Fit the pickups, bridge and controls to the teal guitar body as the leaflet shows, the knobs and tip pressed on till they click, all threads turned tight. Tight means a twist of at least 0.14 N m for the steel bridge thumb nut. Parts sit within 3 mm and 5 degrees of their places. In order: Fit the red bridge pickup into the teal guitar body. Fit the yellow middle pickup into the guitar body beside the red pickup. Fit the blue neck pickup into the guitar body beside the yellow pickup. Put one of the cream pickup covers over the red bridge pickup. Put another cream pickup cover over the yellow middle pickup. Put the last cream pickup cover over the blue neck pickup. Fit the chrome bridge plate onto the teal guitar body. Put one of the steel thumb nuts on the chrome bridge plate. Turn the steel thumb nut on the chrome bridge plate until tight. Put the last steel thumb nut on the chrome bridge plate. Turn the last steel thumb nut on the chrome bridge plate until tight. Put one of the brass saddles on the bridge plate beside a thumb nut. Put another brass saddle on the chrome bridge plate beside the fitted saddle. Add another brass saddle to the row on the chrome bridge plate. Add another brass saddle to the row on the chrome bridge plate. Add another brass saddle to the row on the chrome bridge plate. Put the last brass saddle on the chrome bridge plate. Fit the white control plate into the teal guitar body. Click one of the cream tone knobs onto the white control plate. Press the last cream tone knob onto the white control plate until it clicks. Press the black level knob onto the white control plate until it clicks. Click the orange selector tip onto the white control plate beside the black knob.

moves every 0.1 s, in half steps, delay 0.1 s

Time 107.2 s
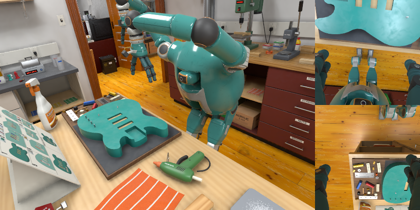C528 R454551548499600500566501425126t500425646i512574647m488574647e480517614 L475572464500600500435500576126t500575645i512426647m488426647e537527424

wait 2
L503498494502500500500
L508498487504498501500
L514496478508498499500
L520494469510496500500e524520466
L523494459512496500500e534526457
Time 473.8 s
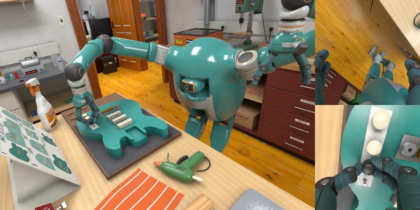C528 R411612439501600498559501581011t500485644i512513646m488513645e427542511 L591564396500600500401500514126t500575645i512426647m488426647e655536419

R500502500
R500498500
R500496500
R500496500
hold
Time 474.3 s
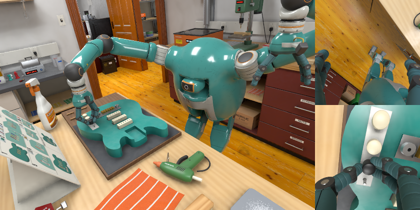C528 R411611439501600499559500581011t500485644i512513646m488514646e427542511 L591564395500600500401500514126t500575645i512426647m488426647e655536419

Rt500515493i500487495m500488495
Rt500512496i500490497m500491497
hold
R500498500
R500496500t500512495i500490496m500490496
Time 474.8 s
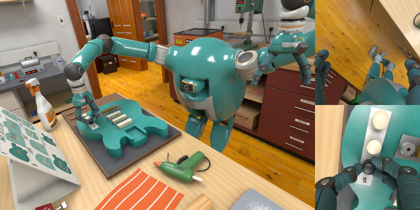C528 R411611439501600499559500581012t500485645i512513647m488514646e427542511 L591564395500600500401500514126t500575645i512426647m488426647e655536419

hold
hold
hold
R500504500
R500506500t500509496i500492497m500493497
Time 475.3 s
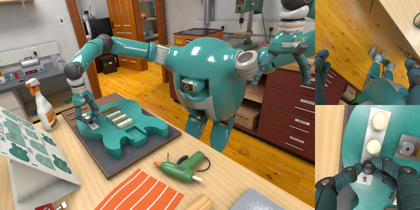C528 R411610439501600499559500581012t500485645i512513647m488514646e427542511 L591564395500600500401500514126t500575645i512426647m488426647e655536419

Rt500503499i500497499m500497499
Rt500499500i500501500m500501500
Rt500498500i500502500m500502500
Rt500497500i500503500m500503500
Rt500496500i500504500m500504500
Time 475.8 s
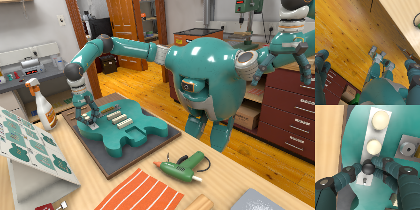C528 R411611439501600499559500581016t500482645i512515647m488516646e427542511 L591564395500600500401500514126t500575645i512426647m488426647e655536419

Rt500495500i500508500m500506500
Rt500497500i500506500m500504500
hold
Ri500501500
R500498500
R500492500
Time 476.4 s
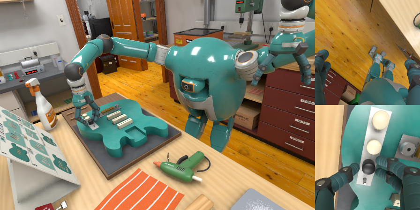C528 R411611439501600499559500581027t500478645i512522647m488521646e427542511 L591564395500600500401500514126t500575645i512426647m488426647e655536419

R500482500t500503500i500496500m500497500
R502476502t500505499i500496499
R503474505t500503500i500497500
R510484512t500505498i500495498m500497499
R515494519t500511496i500491497m500492497
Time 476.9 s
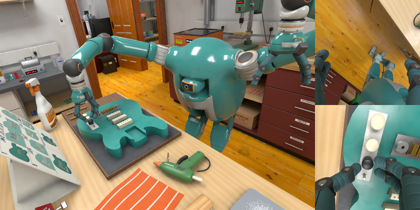C528 R412606439501600499559500581021t500481645i512519646m488519646e427540512 L591564395500600500401500514126t500575645i512426647m488426647e655536419

R513504517502500500500t500502500i500498500m500499500
R508508512t500496502i500503501m500502501
R503510505i500505502m500504502
R500510502
R500512500
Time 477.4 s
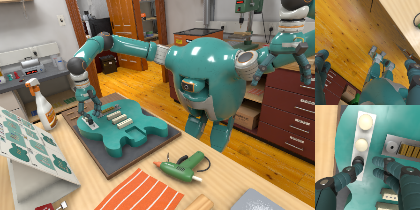C528 R414606443501600500559500581017t500483645i512517646m488517646e427540515 L591564395500600500401500514126t500575645i512426647m488426647e655536419

R500514500t500497501
R500518500
R502520502t500495502
R502520502
Rt500493503
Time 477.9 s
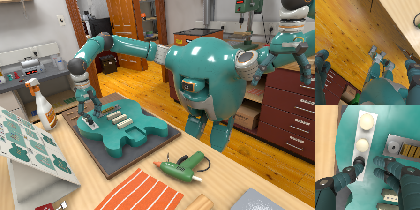C528 R414607443500600498559501580017t500484644i512518646m488518646e427540516 L591564396500600500401500514126t500575645i512426647m488426647e655536419

R502512502e503496496
R502506502t500492504
R500500500t500492504
R500498498
R498498498t500493502
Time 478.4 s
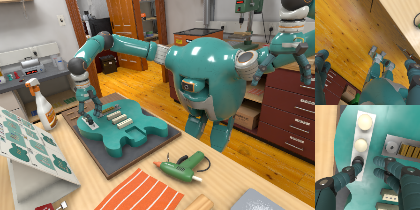C528 R414607443500600499559500581019t500482645i512518646m488518646e427539515 L591564396500600500401500514126t500575645i512426647m488426647e655536419

hold
Rt500499500
Rt500504498
Rt500501498i500505500m500505500
R495500491
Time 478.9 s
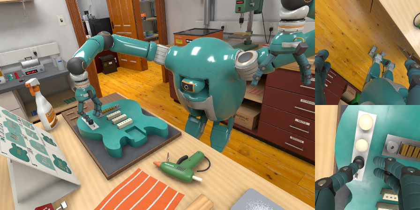C528 R414606443501600500559500581024t500477647i512518646m488518646e427539515 L591564395500600500401500514126t500575645i512426647m488426647e655536419

R489500484m500504500
R489508482
R490518486
R493522493
R498520498498500502500
